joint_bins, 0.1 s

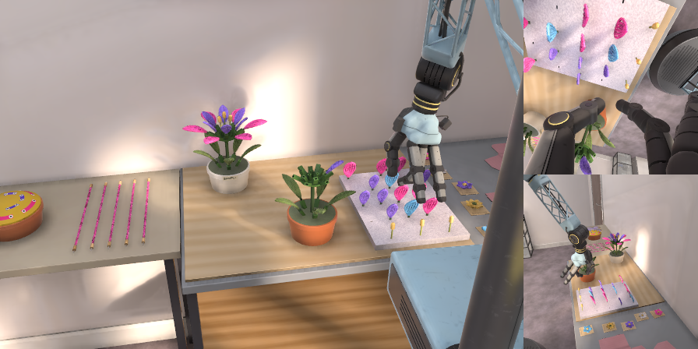R joints -15 37 -20 115 44 38 125, 652 52 191, 1 23 -97, -95 -29 -8, 18, tips 0 -22 176, 30 124 157, 0 19 179, -30 124 157. Torso joints 597. Camera -433 467 864, 86 -6 -51, -9 -100 -3

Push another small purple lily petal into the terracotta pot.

139 131 141 133 148 110 116 29 128 128 128 128 128 128 128 128 128 128 128 128 128
